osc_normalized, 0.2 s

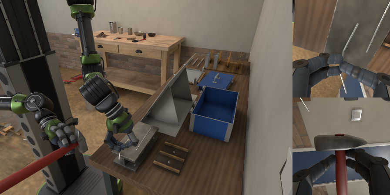R 403 -229 160, 96 -27 10, -8 8 99, 14, tips 0 -17 145, 12 14 146, -12 14 146. L 497 -104 77, 0 -4 -100, 97 25 -1, 0, tips 0 5 128, 12 -5 131, -12 -5 131. Base. Camera 802 -466 551, -42 76 -50, 88 48 -2

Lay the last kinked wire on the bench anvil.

[-0.002, -0.002, 0.000, 0.000, 0.000, 0.000, 1.00, 0.000, 0.000, 0.000, 0.000, 0.000, 0.000, 0.000, 0.000, 0.000, 0.003, 0.002, 0.004, 0.010, -0.006, -0.005, 1.00, 0.000, 0.000, 0.000, 0.000, 0.000, 0.000, 0.000, 0.000, 0.000, 0.000, 0.000, 0.000]
